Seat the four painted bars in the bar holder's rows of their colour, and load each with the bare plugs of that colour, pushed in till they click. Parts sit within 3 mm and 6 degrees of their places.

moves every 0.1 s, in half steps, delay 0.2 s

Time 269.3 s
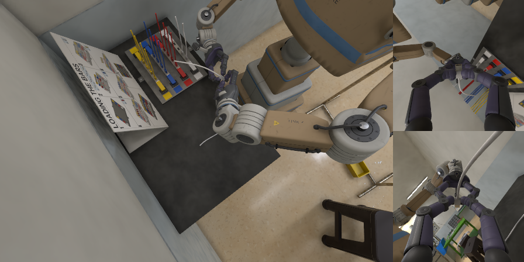C576 R514659343515463408454580461008t500485646i500511646e540663446 L518659340504551586454577456008t500513630i500489631e572600276

Rt500525487
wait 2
Lt500497498i500504497
Lt500499500i500501500
Lt500502500i500498500
Lt500505500i500496500
Lt500506500i500495500
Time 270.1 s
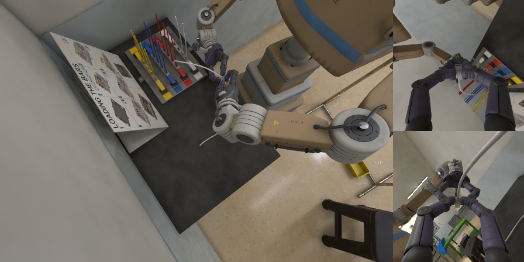C576 R514659343515463408454580461007t500487645i500510646e540663446 L518659340504551586454577456008t500513630i500488631e572600276

Lt500504500
Lt500501500i500497500
hold
hold
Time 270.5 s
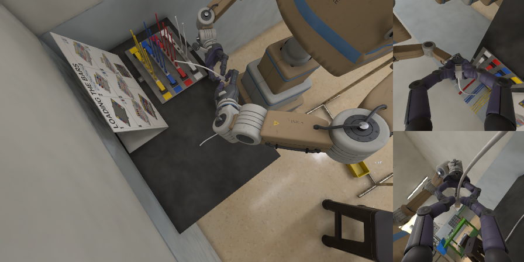C576 R514659343515463408454580461007t500487645i500510646e540663446 L518659340504551586454577456018t500518630i500484631e572600276

hold
R503498504 L502496501
R502498510 L503492495
R499502520502500501500 L505488482496502500500
R494508533504502502500 L507484465488504501500
R488514545509506505500 L514490455477508501500
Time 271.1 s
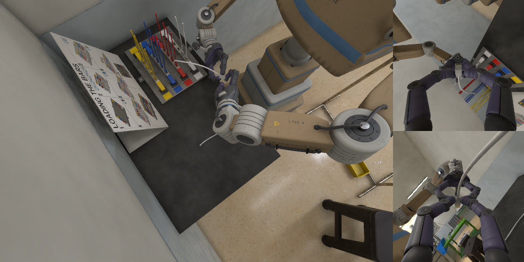C576 R514660344515464408454580461007t500487645i500510646e540663448 L518658338505552585454577456019t500518630i500483631e573598276

R483516554519514512500 L525502457461514502500
R478518560527522518500 L534512461447518502500
R474516563530526520500 L535516462443518502500
R474518563532528521500e536502570 L535520462443514502500
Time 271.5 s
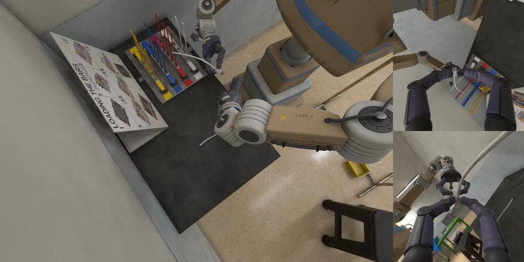C576 R510664355508477403445580476007t500487645i500510646e545665459 L522659328510572569449563442019t500518630i500483631e572586277

R472518562532528521500 L537524463444508500500
R473518560532528521500 L539528468445496501500
R473518560534528522500 L535534476450480501500e502474510
R474520559534528522500 L531534484458466503500
